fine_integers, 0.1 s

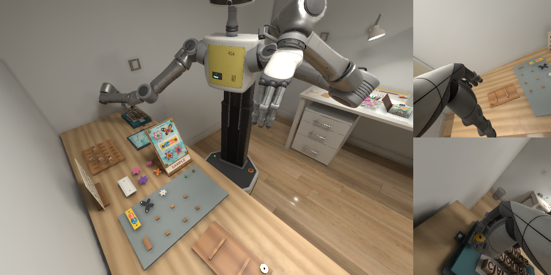R 313 -745 50, 0 0 -100, -99 16 0, 18, tips 16 33 134, 26 67 135, 7 68 135, -11 46 60. L 593 356 474, 0 0 -100, -100 0 0, 104, tips 9 10 133, 25 -112 135, 7 -113 135, -11 -113 131. Base. Camera 1017 443 712, -65 -43 -63, -52 85 -4
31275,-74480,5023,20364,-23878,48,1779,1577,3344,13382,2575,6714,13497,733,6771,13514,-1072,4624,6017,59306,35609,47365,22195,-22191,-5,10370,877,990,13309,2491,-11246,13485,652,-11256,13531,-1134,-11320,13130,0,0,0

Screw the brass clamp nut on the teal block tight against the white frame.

31251,-74523,5116,15930,-27097,-80,1845,1575,3282,13333,2574,6792,13487,727,6844,13494,-1072,4519,6124,59286,35538,47393,22205,-22195,-13,10370,877,990,13309,2491,-11246,13485,653,-11256,13531,-1134,-11320,13130,7,-1,-2
